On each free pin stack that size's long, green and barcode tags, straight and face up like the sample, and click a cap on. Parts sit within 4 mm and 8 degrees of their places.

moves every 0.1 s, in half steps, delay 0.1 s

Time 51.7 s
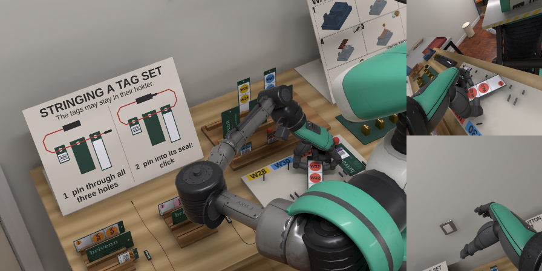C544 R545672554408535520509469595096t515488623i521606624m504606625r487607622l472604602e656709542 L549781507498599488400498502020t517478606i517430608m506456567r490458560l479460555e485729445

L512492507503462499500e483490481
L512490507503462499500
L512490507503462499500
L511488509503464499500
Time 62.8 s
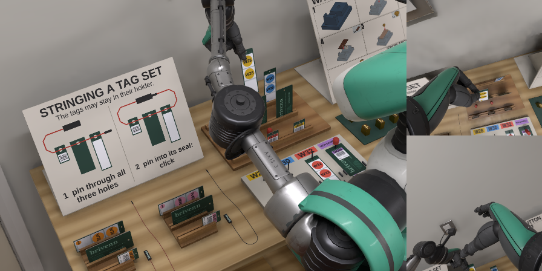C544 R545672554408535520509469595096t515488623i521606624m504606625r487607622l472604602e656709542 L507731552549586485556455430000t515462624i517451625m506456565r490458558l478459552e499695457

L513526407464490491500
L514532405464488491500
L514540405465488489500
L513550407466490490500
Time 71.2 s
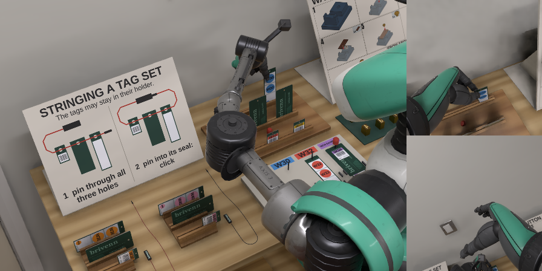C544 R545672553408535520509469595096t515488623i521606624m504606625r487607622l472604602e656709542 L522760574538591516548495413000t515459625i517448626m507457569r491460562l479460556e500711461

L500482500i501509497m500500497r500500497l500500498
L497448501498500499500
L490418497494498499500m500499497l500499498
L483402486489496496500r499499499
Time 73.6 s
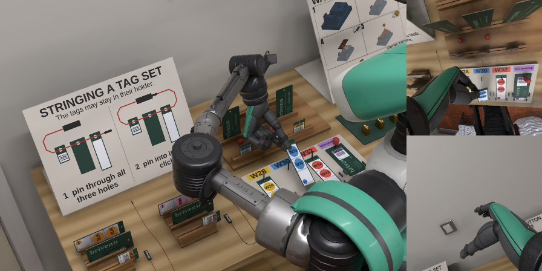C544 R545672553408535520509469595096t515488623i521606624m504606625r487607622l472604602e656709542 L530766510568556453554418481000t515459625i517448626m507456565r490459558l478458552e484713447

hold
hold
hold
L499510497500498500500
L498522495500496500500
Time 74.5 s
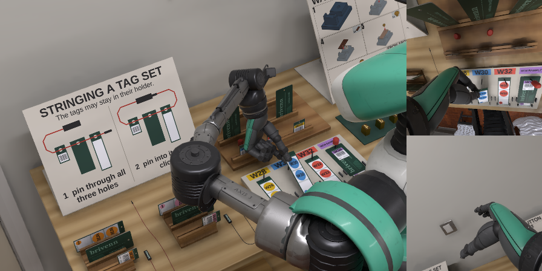C544 R545672554408535520509469595096t515488623i521606624m504606625r487607622l472604602e656709542 L530774509569555453554418482000t515459625i517448626m507456565r490459558l478458552e483717446

L501526498
L500520500
L500516500
L501514498
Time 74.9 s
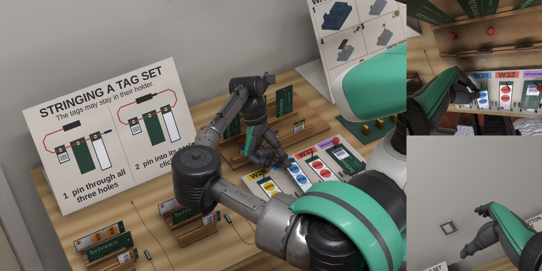C544 R545672554408535520509469595096t515488623i521606624m504606625r487607622l472604602e656709542 L530778509569555453554418482000t514460625i516448626m507456565r490459558l478458552e484719446

L501510498
hold
hold
hold
Lt501494498i500504499
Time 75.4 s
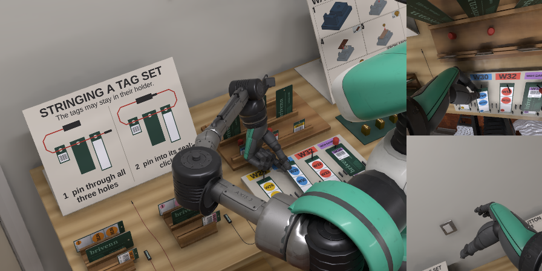C544 R545672554408535520509469595096t515488623i521606624m504606625r487607622l472604602e656709542 L530780509569555453554417482000t514460626i516448626m507456565r490459558l478458552e484720446

Lt499500500i500499500
Lt500501500
Lt500501500i500498500
Lt501501499i500497500
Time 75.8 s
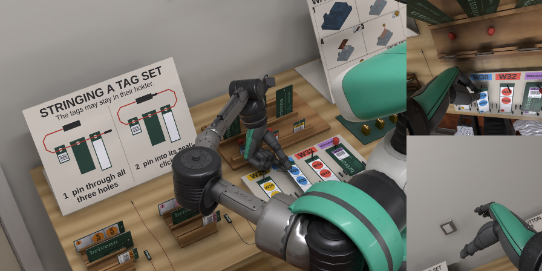C544 R545672554408535520509470595096t515488623i521606624m504606625r487607622l472604602e656709542 L530780509569555453554418482000t514464626i517448626m507456565r490459558l478458552e484720446

Lt500501499i499496500
Lt500506499i498489500m500501504r500500502l500501501
Lt501505499i498486499m500500506r500501504l500500503
Lt501503499i499491498m500500506l500502505
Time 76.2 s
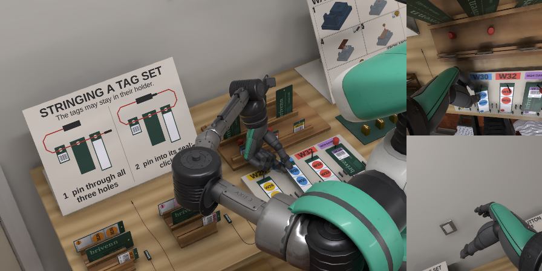C544 R545672554408535520509469595096t515488623i521606624m504606625r487607622l472604602e656709542 L530780509569555453554418482005t514468625i516440626m507456568r490459560l478459553e484720446

Lt501500499i500498499m500500505l500501503
L496498500t500498500r500500502
L489498496i500502501r500500502l500500502
L485494494m500500502r500500502
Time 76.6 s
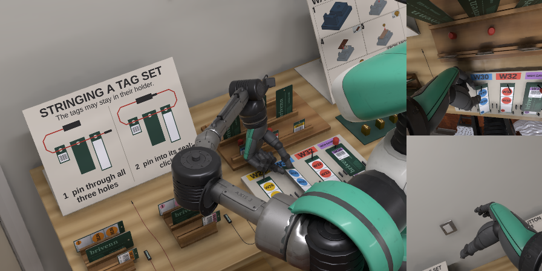C544 R545672554408535520509469595096t515488623i521606624m504606625r487607622l472604602e656709542 L529780509569555454554418482006t515468624i515438625m507456573r490460563l478460557e483720446

L485490494i500501500r500500502
L490476494i500501500r500500502l501500501
L494460494r500500502l501500501e494476494
L496448500505502503500t500502500i500498500
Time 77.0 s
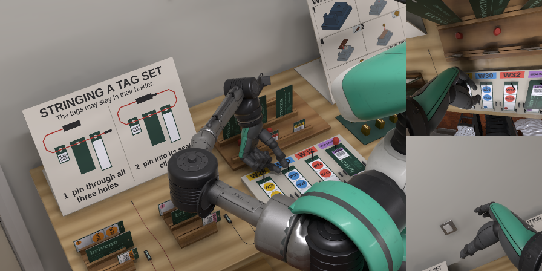C544 R545672554408535520509469595096t515488623i521606624m504606625r487607622l472604602e656709542 L527775507569556454554418482005t515467625i515439626m507456574r490460565l479460559e482717444

L492444507515506506500l500501501
L485440515523510508500
L478436520528512511500
L476438523532514513500
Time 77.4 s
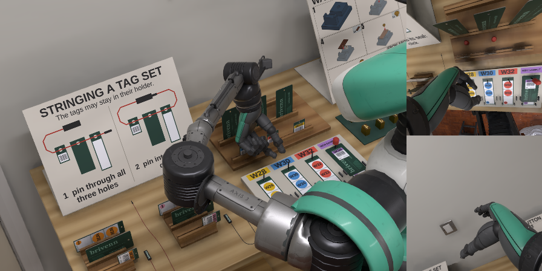C544 R545672554408535520509469595096t515488623i521606624m504606625r487607622l472604602e656709542 L524763510563566459557425467007t515469625i516437625m507456574r490460566l478461560e479710441

L471444527533514511500
L468452528533514511500e489474478
L464460532533514511500e491474479
L463470534533514514500
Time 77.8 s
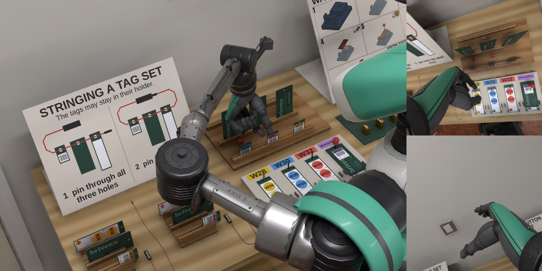C544 R545672554408535520509469595096t515488623i521606624m504606625r487607622l472604602e656709542 L516753517552580470559441445007t515469625i516437625m507456574r490460566l478461560e477704436

L459478537534514512500
L456484537533514511500
L453490540533512511500
L452494542534512512500
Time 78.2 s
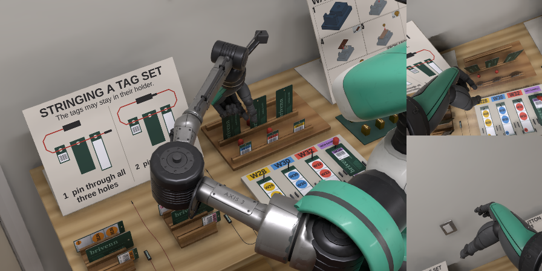C544 R545672553408535520509469595096t515488623i521606624m504606625r487607622l472604602e656709542 L507750525542589485557461427008t515469625i516437625m507456574r490460566l478461560e475704433

L452496542534512512500
L452500542534514512500
L450504541534514512500e491514483
L457518536528510511500
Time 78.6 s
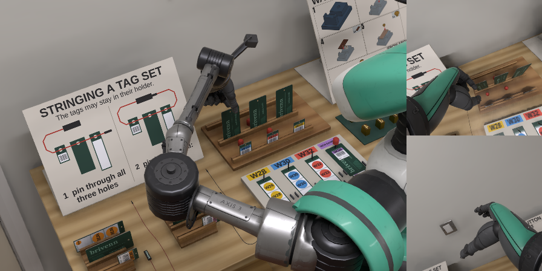C544 R545672553408535520509469595096t515488623i521606624m504606625r487607622l472604602e656709542 L496750535533594504551485415008t515469625i516437625m507456574r490460566l478461560e473708429

L471534523518506508500
L487538511510504503500
L495522504
hold
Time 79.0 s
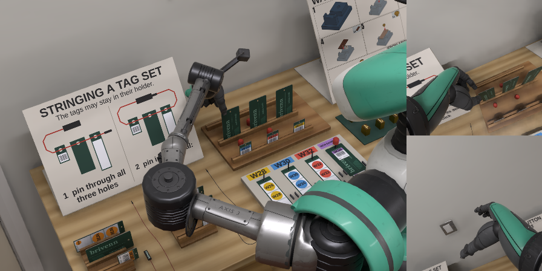C544 R545672554408535520509470595096t515488623i521606624m504606625r487607622l472604602e657709541 L492756538530595511548494413008t515469625i516437625m507456574r490460566l478461560e473711428

hold
hold
L506514501503500499500
L511528501t500496500i500503500
L511534501t500494500i500505500
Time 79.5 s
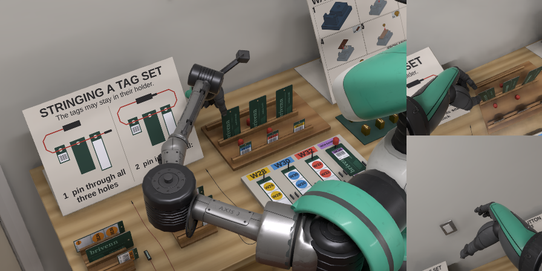C544 R545672553408535520509469595096t515488623i521606624m504606625r487607622l472604602e657709541 L493758539531595512548495413007t515469625i516437625m507456574r490460566l478461560e473713428

L510526503t500494500i500505500
L506516501t500494500i500505500
Lt500495500i500505500
L500500500t500495500i500505500
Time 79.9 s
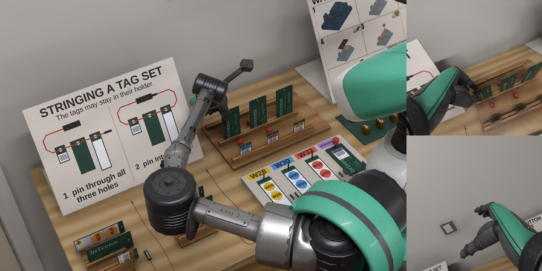C544 R545672554408535520509470595096t515488623i521606624m504606625r487607622l472604602e657709541 L494763539531594512548495413000t515462625i516443626m507456574r490460566l478461560e473715428

Lt500496500i501506500
Lt501494498i501505498m500500499r500500499
Lt501491497i501507497m500500497r500500497l501500497
Li501506497
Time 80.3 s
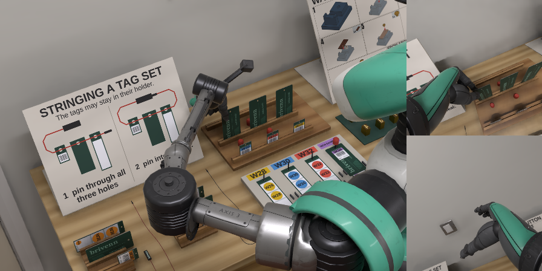C544 R545672553408535520509469595096t515488623i521606624m504606625r487607622l472604602e657709541 L494763539531594512548495413000t515460625i517448626m507456574r490460565l478461559e473715428

Lt501491497i501504498m500500497r500500497
L500494500i501503498m500500497r500500497l501500497
L500466500i501503498m500500497
L501436498498498499500m500500497r500500497
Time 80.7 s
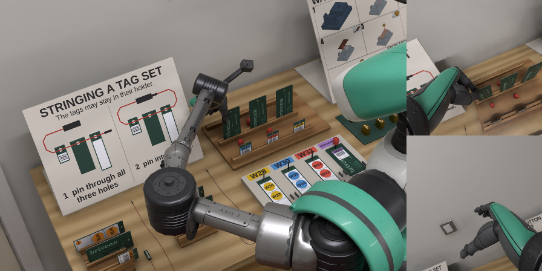C544 R545672554408535520509469595096t515488623i521606624m504606625r487607622l472604602e657709541 L494762539531594512548495413000t515460625i517449625m507456570r490460561l479461555e473714428

L509424484487494495500i500503498m500500497l500499498e503456506
L517430470474492493500e508450511
L520450463468490491500i500503498m500500497r500499498
L521470462466490490500
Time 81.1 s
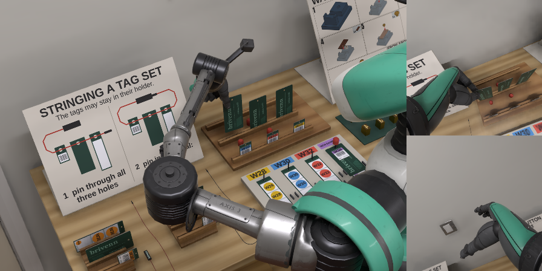C544 R545672553408535520509469595096t515488623i521606624m504606625r487607622l472604602e656709542 L496747535534594503552484416000t515460625i517449625m507456566r490460559l479460553e474705430

L521492459465490489500m500499498l500499499
L521504459465490489500r499499499
L521510459465490489500
L521512459464490491500
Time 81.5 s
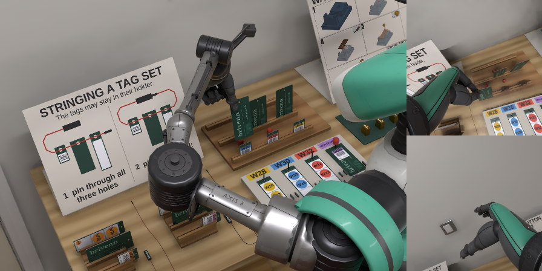C544 R545672553408535520509469595096t515488623i521606624m504606625r487607622l472604602e656709542 L501746526541590483556461427000t515460625i517449625m507455564r490459558l479459552e476703433

L521514459464488491500
L521516459466490490500
L521520459466490490500e508498514
L521522459465490489500
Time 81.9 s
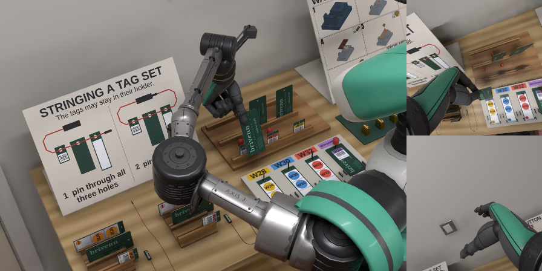C544 R545672554408535520509470595096t515488623i521606624m504606625r487607622l472604602e656709542 L506748517549580466557441443000t515460625i517449625m507455564r490459557l479459552e477703436

L521526459464490491500
L520536456465488492500
L521550459466490490500
L520562461469490490500
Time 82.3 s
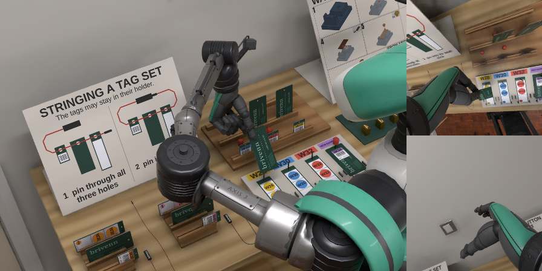C544 R545672554408535520509470595096t515488623i521606624m504606625r487607622l472604602e657709541 L511754507558566452557426465000t515460625i517449625m507455564r490459557l479459552e478706438

L516564468474492493500
L511556476482494495500
L507534488490498497500
L502512497
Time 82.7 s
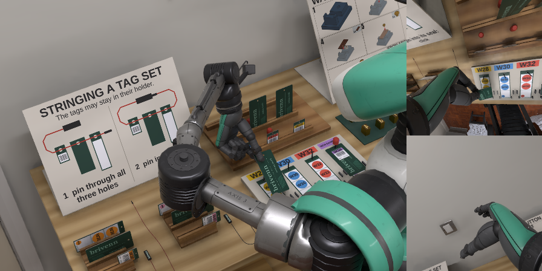C544 R545672554408535520509469595096t515488623i521606624m504606625r487607622l472604602e656709541 L514767501564554445554418481000t515460625i517449625m507455564r490459557l479459552e478713439

hold
hold
L498510499
L497522501500498500500
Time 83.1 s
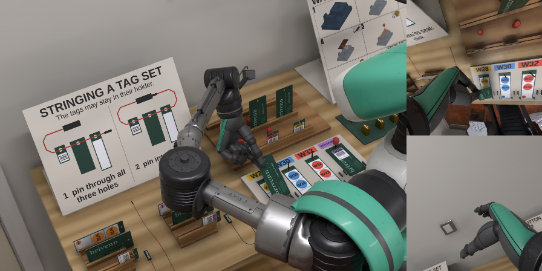C544 R545672553408535520509469595096t515488623i521606624m504606625r487607622l472604602e656709541 L514768501564554445554418481000t515460625i517449625m507455564r490459557l479459552e479713439

L497528501e500506500
L498530499
L500530500t502490497i500502499r500499500
L501530498
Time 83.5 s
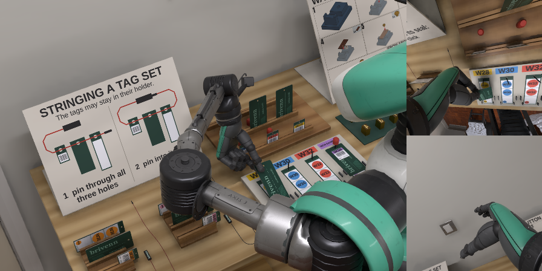C544 R545672554408535520509469595096t515488623i521606624m504606625r487607622l472604602e656709542 L514774501564554446554418482000t515460625i517449625m507455564r490458557l479459552e479715440

L501524498
L500518500
L500516500
L501514498
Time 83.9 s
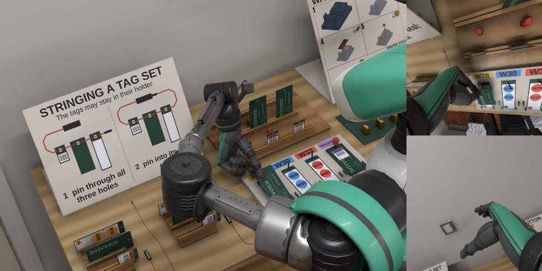C544 R545672554408535520509469595096t515488623i521606624m504606625r487607622l472604602e656709542 L513778501564554445553417482000t514461625i517448626m507455564r490458558l479459552e479718440

L501508498
hold
Lt504489496
hold
Lt503491497i500502499
Lt501497500i500501500
